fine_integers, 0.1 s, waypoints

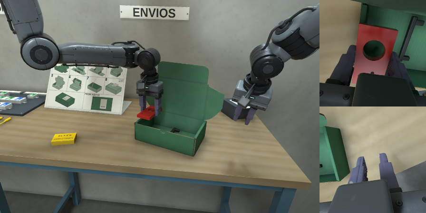R 332 -331 160, 35 13 -93, -1 -99 -14, 24. L 356 12 105, 8 0 -100, -3 -100 0, 55. Base. Camera -318 -326 435, 84 37 -38, 42 -91 3
33201,-33056,15968,-29581,586,-5254,2434,35643,1200,10479,31359,-461,1268,5526,0,0,0

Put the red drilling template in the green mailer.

33125,-33074,16073,-29621,564,-5206,2434,36597,-2018,10513,31377,-205,1290,4528,5,75,-4
